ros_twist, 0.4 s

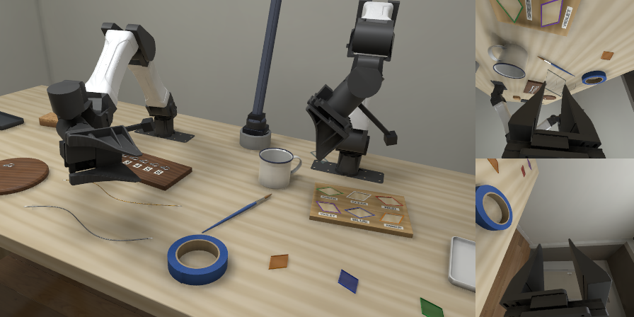R 579 -32 182, 47 88 -10, -2 12 99, 49. L 317 253 156, 15 -55 -82, 98 16 8, 32. Camera 1075 344 497, -84 -31 -44, -37 93 4

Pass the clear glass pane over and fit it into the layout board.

right_twist: {linear: {x: 0.010, y: -0.012, z: -0.012}, angular: {x: -0.06, y: 0.02, z: -0.06}}
right_gripper: {position: 0.049}
left_twist: {linear: {x: -0.148, y: 0.119, z: -0.101}, angular: {x: 0.69, y: 0.00, z: -0.19}}
left_gripper: {position: 0.029}
